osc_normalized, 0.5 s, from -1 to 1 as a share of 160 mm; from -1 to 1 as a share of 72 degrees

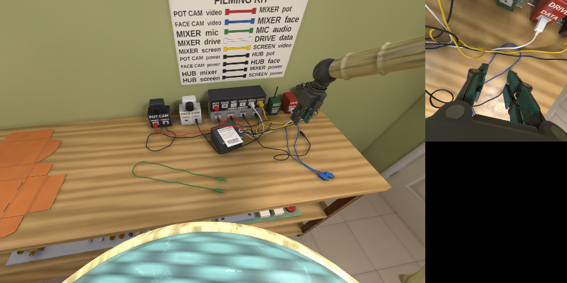R 765 -374 114, 5 2 -100, 27 -96 0, 42. Base. Head 3 48. Camera 129 3 640, 67 3 -75, 5 -100 0

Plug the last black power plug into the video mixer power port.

[-0.035, -0.406, -0.069, -0.002, 0.008, 0.009, 0.25, 0.000, 0.000, 0.000, 0.000, 0.000]
